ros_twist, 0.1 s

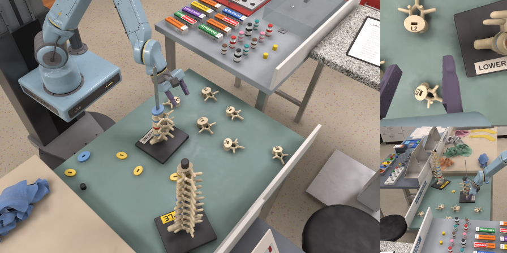R 575 101 119, 59 -3 -81, -7 -100 -2, 55. Base. Camera 1070 -514 967, -35 51 -78, 81 59 2

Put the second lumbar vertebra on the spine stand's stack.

twist: {linear: {x: 0.131, y: 0.065, z: -0.152}, angular: {x: 0.00, y: 0.00, z: 0.00}}
gripper: {position: 0.055}
cmd_vel: {linear: {x: 0.000, y: 0.000}, angular: {z: 0.00}}
